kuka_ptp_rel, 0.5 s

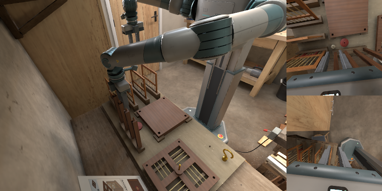R joints 115 57 -110 128 -79 83 -26, 472 -284 267, 1 0 -100, -100 -8 -1, 32. L joints 95 10 -110 68 102 -74 60, 711 29 143, 0 0 -100, -7 100 0, 40. Torso joints 797. Base. Camera 826 526 623, -31 -69 -65, -87 48 -9

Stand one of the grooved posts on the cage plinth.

R: PTP_REL {A1 0.04, A2 -0.01, A3 0.02, A4 0.11, A5 0.01, A6 0.01, A7 0.11}
L: PTP_REL {A1 -1.45, A2 -2.23, A3 1.18, A4 -8.18, A5 0.39, A6 -1.75, A7 -5.52}
